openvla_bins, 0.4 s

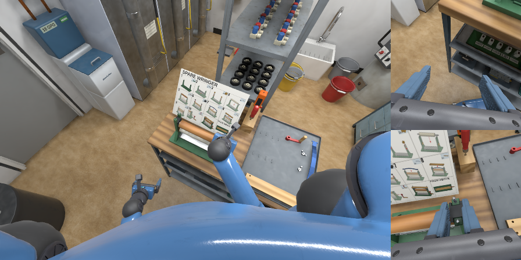R 151 39 755, 32 -14 94, 88 42 -24, 26. L -238 264 844, 2 -20 98, 99 14 1, 94. Base. Camera 1748, 0 -51 -86

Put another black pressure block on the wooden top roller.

129 139 145 128 128 128 0 128 128 128 128 128 128 255 128 128 128
